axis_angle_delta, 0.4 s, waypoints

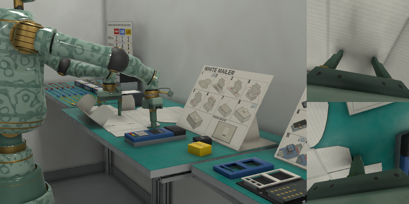R 571 -212 13, 0 -14 -99, -2 -99 14, 0. L 473 67 15, 0 1 -100, -100 6 0, 86. Base. Camera -181 -1698 450, 44 88 -20, 89 -45 0

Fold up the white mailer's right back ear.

right position: 0.1 1.2 0.0; rotation: 0.12 0.07 -0.99 0.5; gripper: 0.0
left position: -0.1 0.0 -1.1; rotation: 0.55 0.30 -0.78 0.5; gripper: 8.7
base: 0.0 0.0 0.0
